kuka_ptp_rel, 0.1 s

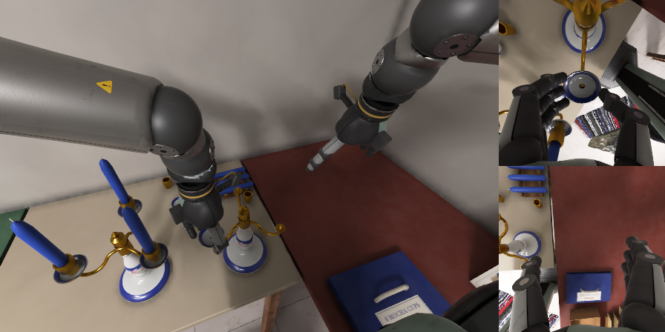R joints 168 62 -139 133 -83 19 -125, 432 -359 310, 33 -10 -94, 6 -99 13, 126, tips 0 -75 145, 23 74 147, 0 74 147, -23 74 147. L joints 133 5 -114 115 -54 30 -139, 400 -32 199, 0 0 -100, -94 -35 0, 51, tips 0 35 145, 23 -30 147, 0 -33 147, -23 -27 146. Torso joints 685. Base. Camera 133 -31 620, 71 -25 -66, -34 -94 0

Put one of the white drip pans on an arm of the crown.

L: GRIP(35.9)
